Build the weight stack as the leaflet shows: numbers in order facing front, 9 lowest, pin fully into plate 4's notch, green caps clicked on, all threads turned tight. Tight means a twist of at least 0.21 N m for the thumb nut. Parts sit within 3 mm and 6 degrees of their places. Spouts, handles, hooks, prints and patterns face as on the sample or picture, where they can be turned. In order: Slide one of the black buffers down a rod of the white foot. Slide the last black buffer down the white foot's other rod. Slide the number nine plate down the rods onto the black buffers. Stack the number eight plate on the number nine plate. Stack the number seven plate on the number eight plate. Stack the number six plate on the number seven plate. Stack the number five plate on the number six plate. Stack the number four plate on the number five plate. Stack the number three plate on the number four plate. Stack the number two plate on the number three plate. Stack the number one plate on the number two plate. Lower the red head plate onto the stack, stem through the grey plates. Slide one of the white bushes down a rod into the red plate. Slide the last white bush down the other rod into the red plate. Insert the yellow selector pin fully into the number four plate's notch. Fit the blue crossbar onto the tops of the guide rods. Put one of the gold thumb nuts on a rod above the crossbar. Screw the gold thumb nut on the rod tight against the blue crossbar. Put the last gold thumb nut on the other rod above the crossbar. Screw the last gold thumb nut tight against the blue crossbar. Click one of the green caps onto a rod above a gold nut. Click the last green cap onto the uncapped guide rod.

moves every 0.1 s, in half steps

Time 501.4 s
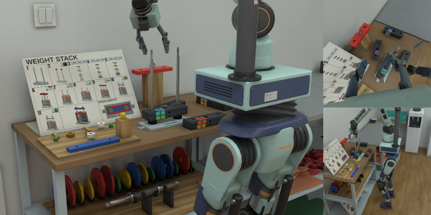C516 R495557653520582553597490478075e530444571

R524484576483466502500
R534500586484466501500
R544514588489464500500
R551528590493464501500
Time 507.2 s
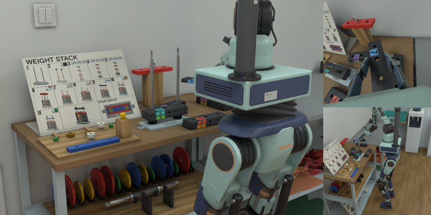C516 R548594692430561536546501589054e581470638

R439428467503462503500
R438428465503462503500
R439428464503462503500
R438428465501462504500
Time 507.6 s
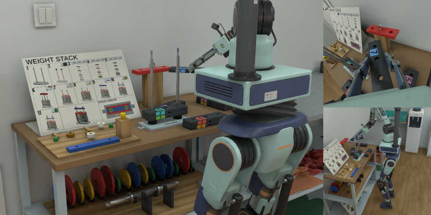C516 R534580685422561514518500598054e574462631

R439428467501462504500
R439432467501462501500
R440432465501462501500
R439430464500462503500
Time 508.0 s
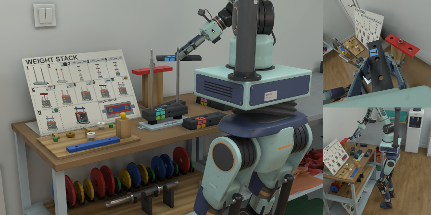C516 R521566677422562491488500599054e567456626

R442434464500462503500
R441434462500462503500
R442436458500462503500
R446440457500464503500
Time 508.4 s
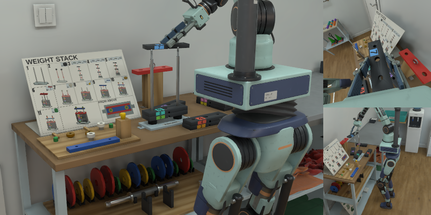C516 R508553669428562468460501592054e561454623

R457450463500472503500
R470466473500482503500
R485478484500490503500
R495488491500494503500
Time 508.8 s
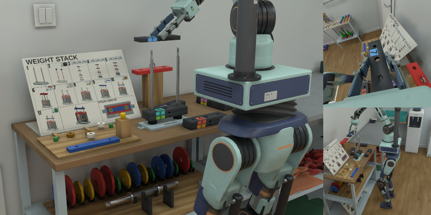C516 R500545663434562457446501584054e557453620

hold
R500496500499500501500
hold
hold
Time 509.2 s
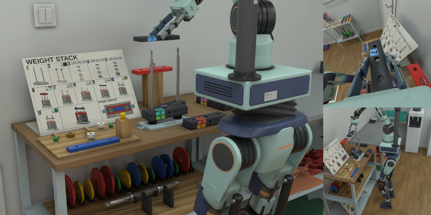C516 R500545662434561456445501584054e557453621

hold
R503494500
hold
R504492499
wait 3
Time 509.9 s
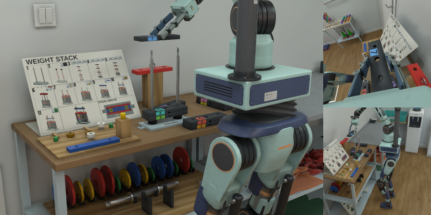C516 R500545662434561456445501584054e557453620

R511500476
R522502453
R532504435
R534508433501500499500
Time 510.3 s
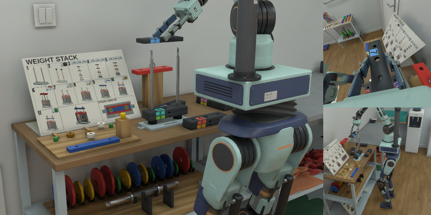C516 R504546654434561457446500584054e559449615

R524526450
R514542471
R507550490
R504548499
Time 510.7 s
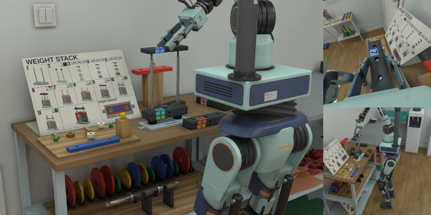C516 R507555646434562457445500584054e560449615

R503534500
R501522499
R501508499
hold
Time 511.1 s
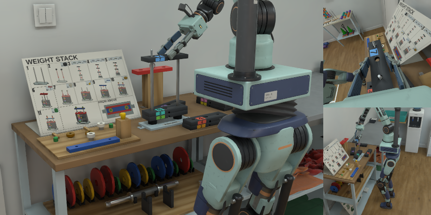C516 R507562646435562457445500584054e559452619

hold
R503516500
R503542500
R501566501
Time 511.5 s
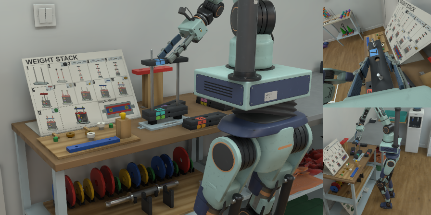C516 R507567646435562457445500584054e558454622

R500578500
R501586499
R501588499
R503588500
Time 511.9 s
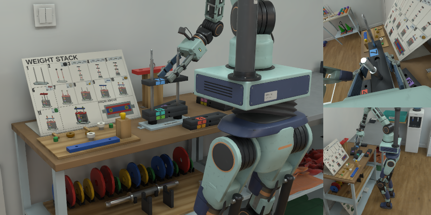C516 R507586646435562457445500584054e556466634

R503586500
R501582499
R500572500e506558538
R501550499
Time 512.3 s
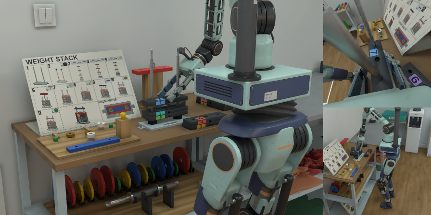C516 R507605646435562457445500583055e556480645

R503530500
R503510500
hold
hold
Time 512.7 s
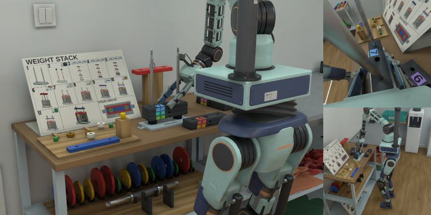C516 R507610646434562457445500584054e556484647

R501502499501500499520
hold
hold
R500500500
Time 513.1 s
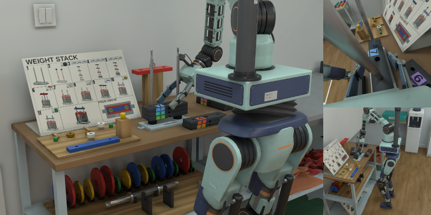C516 R507610646435563457445500584075e556483647

hold
hold
R504488504
R512470510499498501500
R527454524499494501500
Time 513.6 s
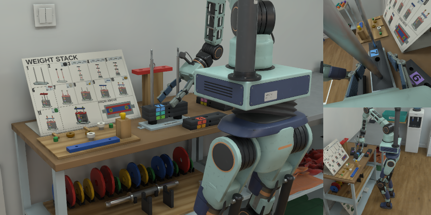C516 R508607647435562457445500583075e557481646

R545448540500488503500
R560460550500484503500
R572486556499484501500
R560508567499484501500
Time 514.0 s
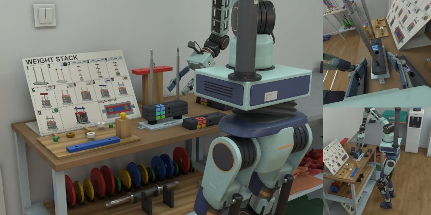C516 R521599657439561450436500577075e560481646

R531520580500482500500
R500524588500482500500
R478526591500486500500
R471526587500488500500
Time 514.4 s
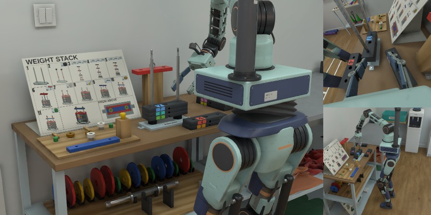C516 R523603676446561442427500569075e559499653

R469524581500490500500
R470522574500492500500
R477518557501494501500
R482514539501496501500
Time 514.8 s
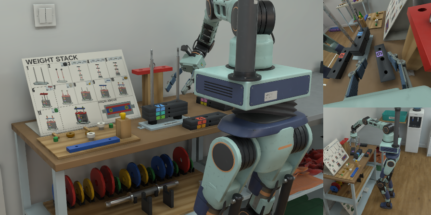C516 R518608691451561438422501562075e557522657

R488508522
R494506511
hold
R499500501499500501500
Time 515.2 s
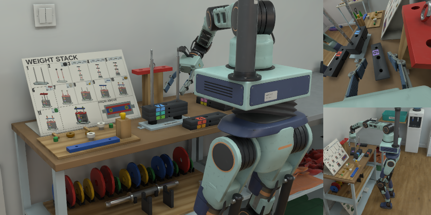C516 R516609694451561438422501562075e557531657

hold
hold
hold
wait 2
R500502500
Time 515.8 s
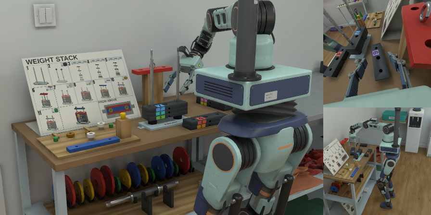C516 R516609694451561437421501562075e558532657

R499502501
hold
hold
R499502499
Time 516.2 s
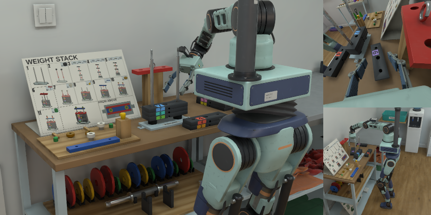C516 R516609694451561437421501562075e558533657

R492518488
R485536478
R482544475501500499500
R482544475
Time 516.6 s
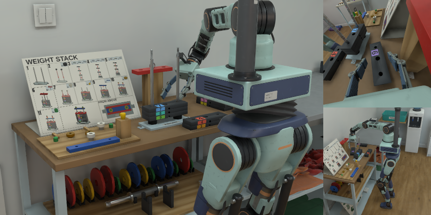C516 R513617690451561437421501562075e555532657

R485536481
R489528488e501506499
R495514494e506502500
Re500500500
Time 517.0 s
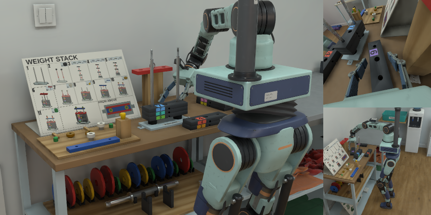C516 R511621687451561437421501562075e555533657

hold
hold
R500500500500500500460
R500500500500500500460
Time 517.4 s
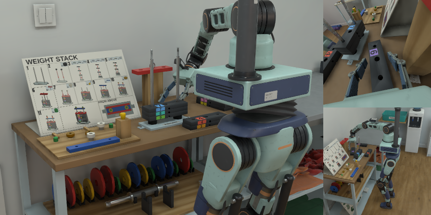C516 R511621687452561438421501562072e554533657

R500500500500500500460
R500500500500500500460
R500500500500500500460
R500500500500500500490
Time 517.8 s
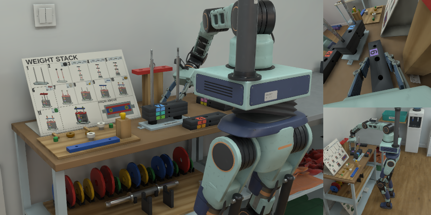C516 R511621687452561437421501562054e554533657

R499496499500500500490
R500474494500502500490
R502446490
R501412483500506503500
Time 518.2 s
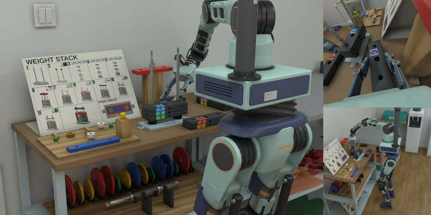C516 R511615686451562439423501563054e554524657

R501394475499508501500
R497386470497510500500
R491388470497508500500e504388472
R486394470499508501500e507398466
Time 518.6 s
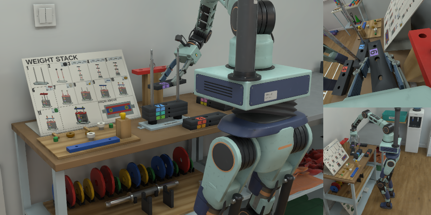C516 R510592679446562443428501569054e553497652

R483396470497510503500e504406461
R480396470497512503500e503412456
R479396468499512501500e503414451
R477396467499512501500e505416444
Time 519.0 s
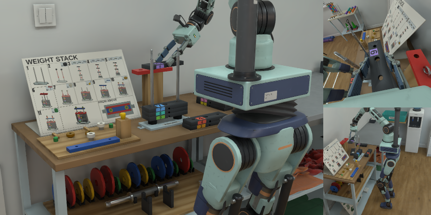C516 R505571672440561449435500576054e554475641

R479398465499512501500e505422441
R482400463499512501500e508426435
R484404463499512501500
R490422468499510501500
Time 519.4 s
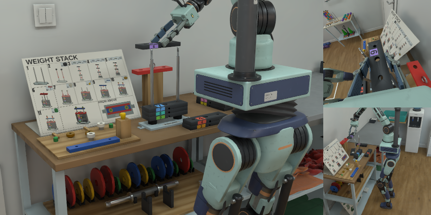C516 R501550664435561455443500582054e555458626

R494446481500506503500
R497470491499502501500
R500484497
R501492499
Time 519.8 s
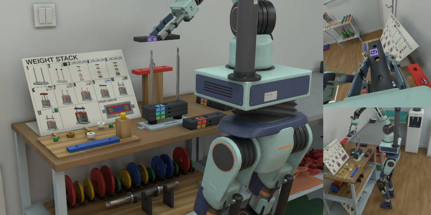C516 R500545662434561456445501583054e556453620

hold
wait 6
R503494497
R503494497500502503500
R503494500
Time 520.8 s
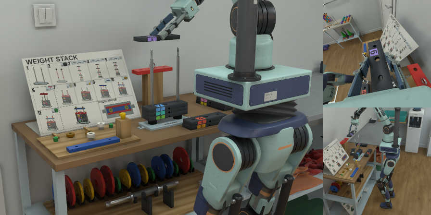C516 R500545662433561457446500584054e556453620

hold
R503496497
R511498476
R521500455
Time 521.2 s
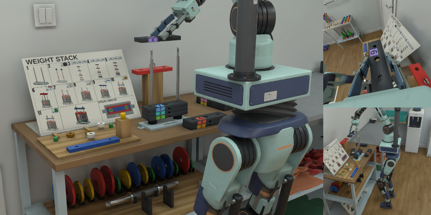C516 R501546659433561457446500584054e557452619

R532502437500498500500
R534508433
R526526449
R515544472
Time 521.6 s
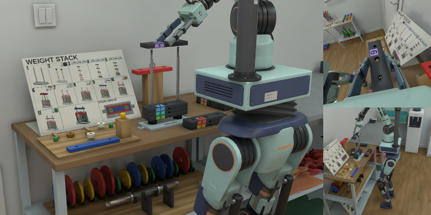C516 R507551647434561457445500584054e559448612

R506552492
R503548497
R503532500
R503520500
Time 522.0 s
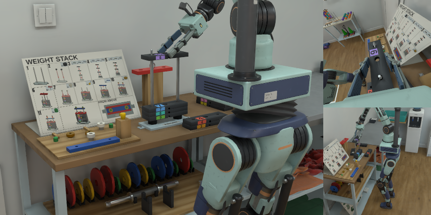C516 R508561646434561456445500583054e558452619

R503508500
hold
hold
hold
hold
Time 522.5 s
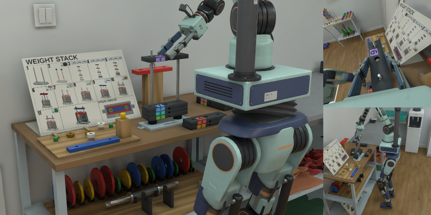C516 R508562646434561456445500583054e558452619

R500522500
R500550500
R501578501
R503592500
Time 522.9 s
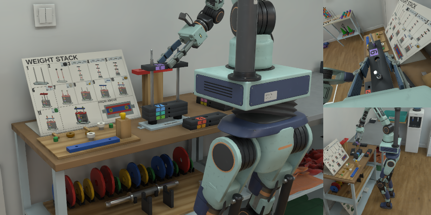C516 R507573646434561456445500583054e556458626

R503598500
R503598500e498564559
R503596500e501568557
R501588499e501566548
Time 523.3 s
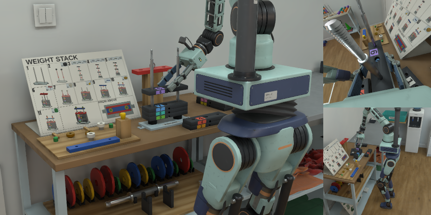C516 R507596646434561456444500583054e555473640

R503562500
R501536499
R503512500
R501500499
